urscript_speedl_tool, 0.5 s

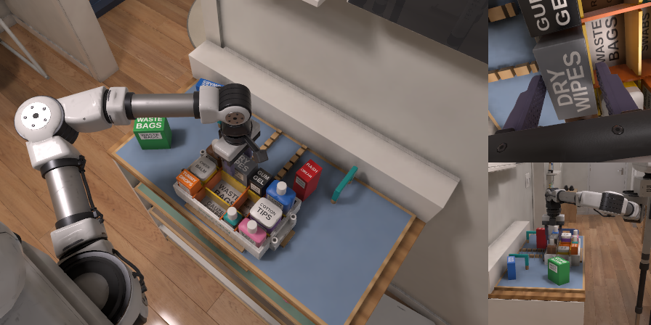R -33 783 463, 0 100 0, -64 0 -77, 56. Base. Camera 908, -2 86 51, 100 3 0

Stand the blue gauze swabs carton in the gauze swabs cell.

speedl(in_tool([-0.009, -0.007, -0.110, 0.00, 0.00, -0.01]), a=5)
rq_move(142)
set_base([0.000, 0.000, 0.000])
